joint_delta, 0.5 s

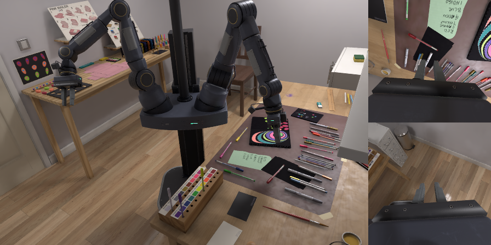R joints 46 -13 -11 113 27 48 -79, 313 -480 348, 61 2 -80, 3 -100 0, 24. L joints -9 23 -49 120 0 17 -141, 368 427 158, 19 17 -97, -95 29 -14, 20. Torso joints 538. Base. Camera 1304 171 820, -85 -12 -51, -8 99 -10

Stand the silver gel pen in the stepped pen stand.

L636639495607442082439500 B500500500
